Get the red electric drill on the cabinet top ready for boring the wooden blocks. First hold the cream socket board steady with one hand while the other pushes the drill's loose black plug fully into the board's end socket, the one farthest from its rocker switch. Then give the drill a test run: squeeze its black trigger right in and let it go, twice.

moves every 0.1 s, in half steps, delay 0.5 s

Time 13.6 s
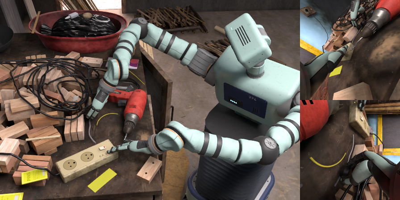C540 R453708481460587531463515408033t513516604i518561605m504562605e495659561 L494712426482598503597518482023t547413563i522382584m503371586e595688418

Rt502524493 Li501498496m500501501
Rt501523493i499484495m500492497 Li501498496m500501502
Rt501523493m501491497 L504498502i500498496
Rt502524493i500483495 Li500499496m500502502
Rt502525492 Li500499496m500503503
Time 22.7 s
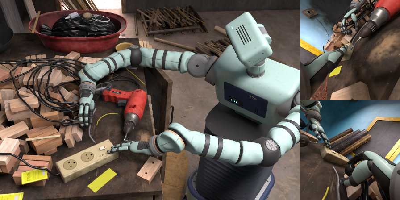C540 R450703461509579440486441420047t513511604i518567605m504576606e488696564 L493713426480598504596521482024t547413563i523380581m504371586e596689417

Rt500503500
Rt500503500
hold
Rt499503500
hold
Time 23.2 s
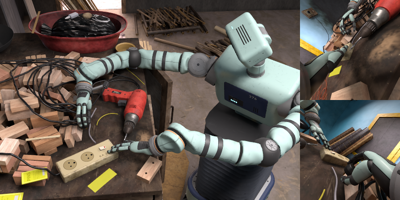C540 R449702460514580442486444419042t513516604i518567605m504576606e487696561 L494713426480598504596521482024t547413563i523380581m504371586e596689417

Rt500503500
hold
Rt500502500
Rt500502500
Rt500502500
Rt500502500
Rt500502500
hold
Rt500502500
R503498500502500499500t500485500i499500500m500491499
R502498499503500498500t500481500i499504500m500493499 Lm501505507
R499496498508498497500
R496496495511498495500t500492500
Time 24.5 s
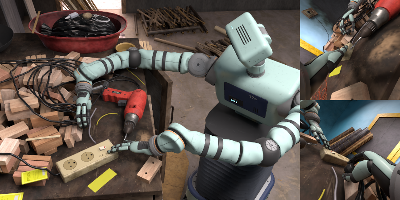C540 R449702460513580442486444419034t513525604i518568605m504576606e487696561 L494713426480598504596521482024t547413563i523380581m504371586e596689417

R495496494514498492500m499498500 Lm500505505
R495494494519500491500 Lm500506506
R495492494519500491500m499500500 Lm500505506
R496494495517498493500 Lm501505506
R495494494517498493500m500501500 Lm501506506
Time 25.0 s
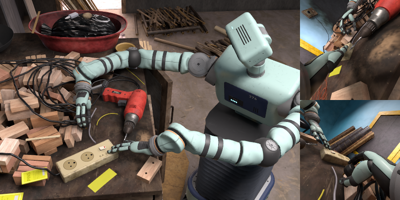C540 R449702460515582445485447416049t513509605i517571605m504570605e487695560 L494713426480598504596521482025t547413563i523380581m504371586e596689417

R494496495519498491500 Lm501509509
R494496495516500491500m501501500 Lm501508508
R496496495511500495500 Lm501506506
R500496497508500497500
Lm501505505
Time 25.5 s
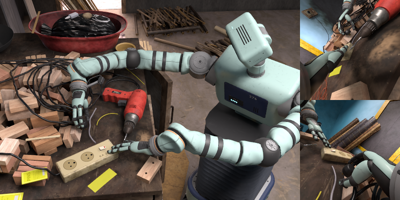C540 R447701459521589459483462409051t513507605i517572605m503570605e486691552 L494713426480598504596521482025t547413563i523380581m504371586e596689417

hold
hold
R502500499503500498500t500503500i501496500m500496500
R500498497508500497500t500504500i501495500m500495500 Lm500505505
R499498496512500496500i500495500m500500501
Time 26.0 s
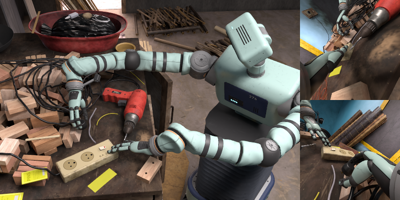C540 R446700458526592469482473405051t513507605i517572605m504571605e485688544 L494713426480598504596521482024t547413563i523380581m504371586e596689417

R500498493516500495500t500504500i500496500m500502500
R500498493519500496500t500502500i500498500m500498500
R500496493519500496500t500512498i500492499m500493499
R499498496514500495500t501523495i499484497m500489498
R500498497509500496500t502531491i499478495m500487497 Lm501506506
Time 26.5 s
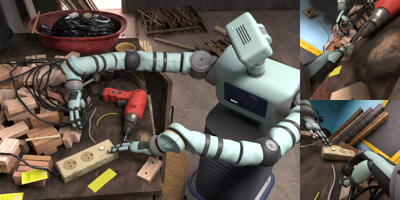C540 R446700457526592473482477404046t513510605i518568605m504568605e485687542 L494713426480598504596521482025t547413563i523380581m504371585e596689417

R502500499t499494501i500503501m500502501
Rt499492501i500504501m500503501
Rt499491501
Rt500495500i500503500m500502500
Rt500499500i500500499
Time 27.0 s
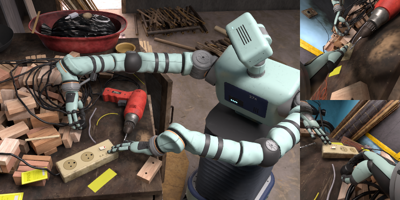C540 R445699456529595486481492402030t513520604i518562605m504563605e486683532 L494713426480598504596520482025t547413563i523380581m504371585e596689417

Rt500501500i500499500
Rt500502500m500499500
Ri500499500
R502500503t500505500i500496500m500495500 Lm500506506
R503500508t500505500i500497500m500495500
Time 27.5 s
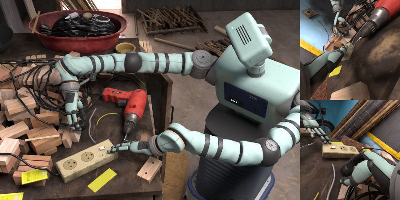C540 R445699456530595488481493402042t512512605i518567606m503566606e487682530 L494713426480598504596521482024t547413563i523380581m504371585e596689417

R503502508t500505500i500499500m500494500 Lm500506507
Rt500505500i500501500m500500499
R502502503t500505500
Rt501509498i500493499m500495499
Rt502520494i499484497m500490498 Lm501505506
